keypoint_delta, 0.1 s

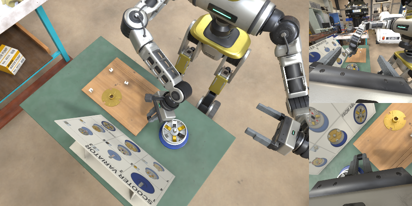R 12 905 320, -48 87 -13, -28 -1 96, 14. L 338 695 243, -83 7 56, 55 29 78, 110. Base. Camera 1002, 3 92 39, 100 -3 0

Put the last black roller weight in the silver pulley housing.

R533495472523509498519509487 L500500500 B500500500
